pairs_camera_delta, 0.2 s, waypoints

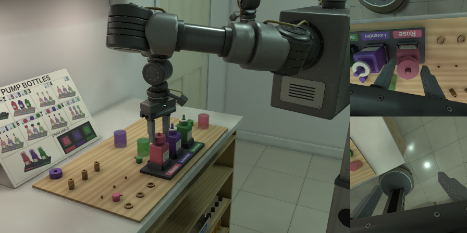R 307 -292 1596, 0 93 36, 63 -27 72, 110. L -51 61 1144, 0 93 36, -68 26 -68, 49. Base. Camera 595, 0 -93 -36

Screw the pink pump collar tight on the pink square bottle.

R: position x=+0 y=+0 z=+0 | L: position x=+0 y=+0 z=+0 rotation rx=+0.0 ry=-5.1 rz=-2.0 grip=-21 | base forward=+0 left=+0 turn_left=+0.0
